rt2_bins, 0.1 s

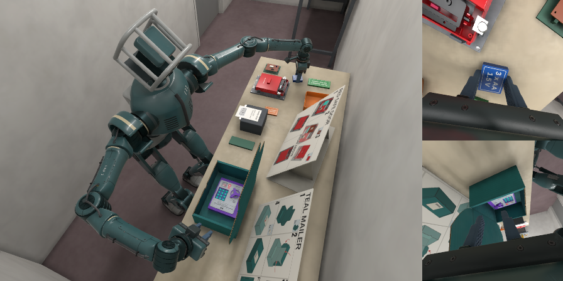R 497 -336 975, 0 66 -75, -100 0 0, 35. L 380 712 815, 1 0 -100, -49 87 -1, 45. Base. Camera 716 -503 1833, -39 45 -80, 81 58 -6

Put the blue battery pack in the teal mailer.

0 128 128 128 128 128 128 175 128 128 139 128 128 128 173 128 128 128
